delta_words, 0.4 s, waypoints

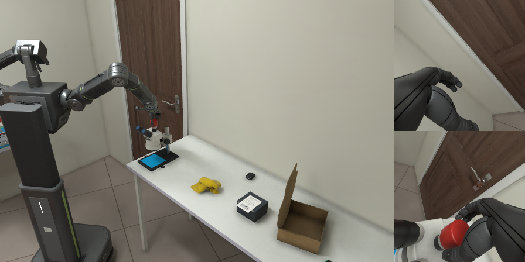R -272 868 1746, -1 100 0, 10 0 99, 51, tips 13 7 105, 20 71 105, 5 71 105, -8 34 55, -18 33 50. L -1019 604 2046, 11 94 32, -28 34 -90, 64, tips 12 -1 105, 20 -78 105, 5 -78 106, -8 -33 55, -18 -33 49. Base. Camera 1156, 0 47 88, 100 0 0

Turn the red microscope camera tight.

R right 2 near 2 ccw 44 close 1t500500500i500500500m500501500r500500500l500500500 L right 0 tipaway 0 open 1t500500500i500500500m500500500l500500500 B500500500
